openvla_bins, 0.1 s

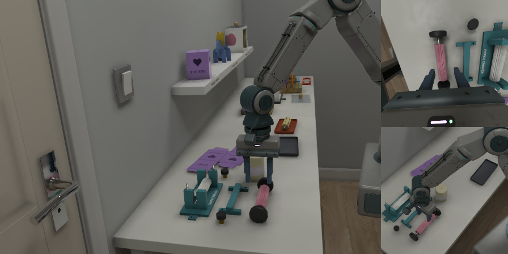R 190 142 1043, 7 95 30, -95 -2 30, 48. Base. Camera 543, -8 -95 -30

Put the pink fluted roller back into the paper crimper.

129 128 128 128 128 128 110 128 128 128
